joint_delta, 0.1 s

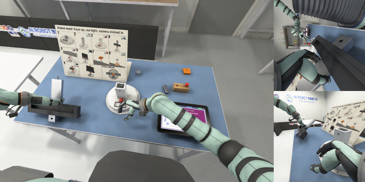R joints 36 16 -52 90 79 -55 34, 349 128 65, -50 50 -71, 70 71 0, 35, tips 12 15 104, 18 63 106, 4 63 105. L joints -8 82 -18 86 -47 52 17, 374 491 71, 59 0 -81, -1 100 0, 51, tips 14 -7 104, 18 -70 105, 4 -70 105. Torso joints 258. Base. Camera 124 15 632, 55 10 -83, 16 -99 -2

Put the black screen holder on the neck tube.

R499500500501499500501499t500500500i500500500m500500500 L369479625547565480385485t501469494i499521497m500511498 B500500500
